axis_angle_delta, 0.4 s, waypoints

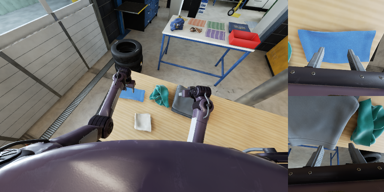R 512 -299 961, 50 0 -87, -1 100 0, 60. L 592 122 894, 0 -1 -100, 28 96 -1, 57. Base. Head 0 58. Camera 125 -1 1561, 53 0 -85, 0 -100 0

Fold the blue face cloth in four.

right position: 0.0 0.0 0.0
left position: 1.2 0.5 0.2; rotation: 0.20 -0.04 0.98 5.0
base: 0.0 0.0 0.0
